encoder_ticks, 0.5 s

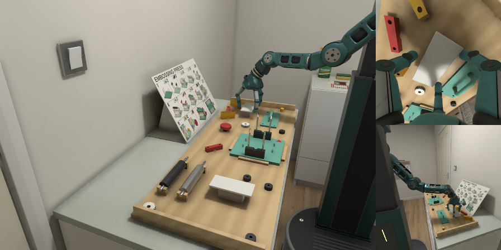R joints 110 34 52 18 -49 152, -80 -521 62, 0 0 -100, -2 100 0, 94, tips 0 -55 153, 48 28 152, -48 28 152. Torso joints 777. Base. Camera 1168 -305 528, -83 -37 -42, -40 92 -1
3297,2435,2635,2251,1492,3772,94,0,-55,153,48,28,152,-48,28,152,777,0,0,2048

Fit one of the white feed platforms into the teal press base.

3297,2435,2635,2251,1492,3772,63,0,-25,149,33,19,152,-34,19,152,777,0,0,2048
